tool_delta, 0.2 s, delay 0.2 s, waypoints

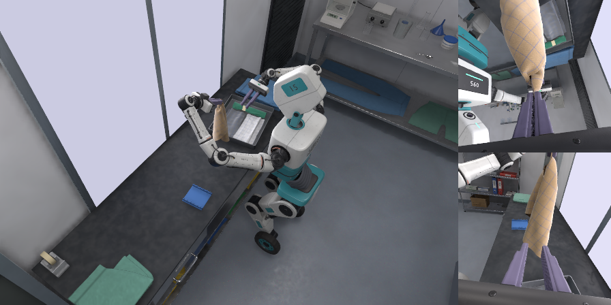R 171 1344 1453, -59 41 -70, -76 0 64, 27. L 12 1172 1285, 61 50 62, -71 0 70, 2. Base. Camera 1639, 4 78 62, 100 -6 0

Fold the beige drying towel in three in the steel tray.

R500500500501499499500 L499500500500500500498 B500500500
